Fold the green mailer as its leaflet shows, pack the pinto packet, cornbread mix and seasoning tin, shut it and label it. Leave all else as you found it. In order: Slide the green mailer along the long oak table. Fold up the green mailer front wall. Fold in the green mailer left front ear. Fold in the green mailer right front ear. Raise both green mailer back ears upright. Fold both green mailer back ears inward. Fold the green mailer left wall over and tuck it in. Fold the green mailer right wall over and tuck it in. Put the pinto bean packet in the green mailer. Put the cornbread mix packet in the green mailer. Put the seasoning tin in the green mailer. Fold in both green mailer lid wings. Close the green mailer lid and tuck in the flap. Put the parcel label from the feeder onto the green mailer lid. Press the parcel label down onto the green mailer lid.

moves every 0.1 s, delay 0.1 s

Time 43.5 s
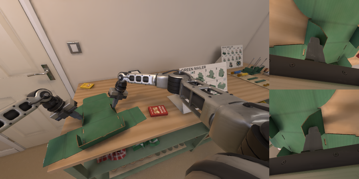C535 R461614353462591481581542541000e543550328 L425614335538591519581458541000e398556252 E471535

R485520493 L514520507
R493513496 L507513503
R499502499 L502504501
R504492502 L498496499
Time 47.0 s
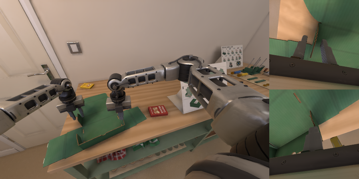C535 R482603327503600494599498512000e551534330 L418613333503600494589500545013e412548265 E471535

R500504501
hold
L499501500501500501500
L500499499505500503500
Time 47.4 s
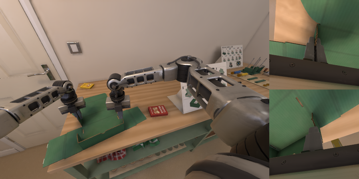C535 R481603327503600494599498512000e550534330 L418613333504600494589500545002e411548265 E471535

L501497498511500506500
L502495496515500508500
R501501499 L502495495517500509500
R500492500499499499500 L503495494518500510500
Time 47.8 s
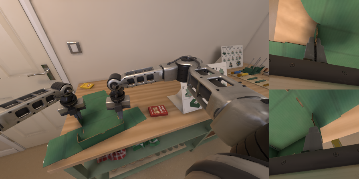C535 R481603327503600494599498512000e550534330 L419611332494599511589500545003e399547256 E471535

R498483504497497499513 L503495494518500510500
R491487518492492498500 L504496494518500509500
R485497531487486497524 L503497494517500508500
R484503532486485497500 L503499495514500507500
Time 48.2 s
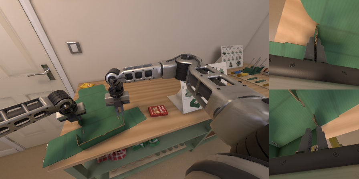C535 R479599333506599486598497521025e543534330 L421609329481591537589500546003e392547249 E471535

R486504527488487498500 L502499495512500506500
R488503525490488498500 L503500495511501506500
R491507520492490498500 L502500496511500506500
R496517509494493498500 L502500495512500506500
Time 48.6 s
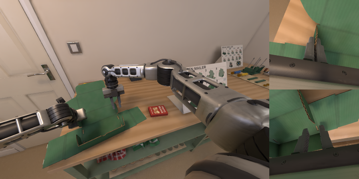C535 R473601345515594468591500542026e526539326 L422608327472579554589500545002e390549245 E471535

R501525501497496499500 L502501496510500505500
R504526496 L501501498505500503500
R504521494
R502511497500500500500 L500502500
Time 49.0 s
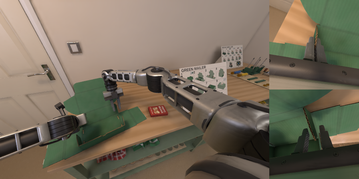C535 R474611344517593466589500545026e524545325 L423608325469572562589500545002e389550243 E471535

hold
hold
hold
R498502498498500499500
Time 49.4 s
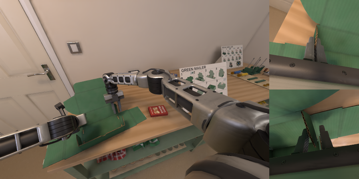C535 R474612344517593466589500545026e524545325 L423608325469572562589500545002e389550243 E471535

R497504497497500498474
R497503497
hold
hold
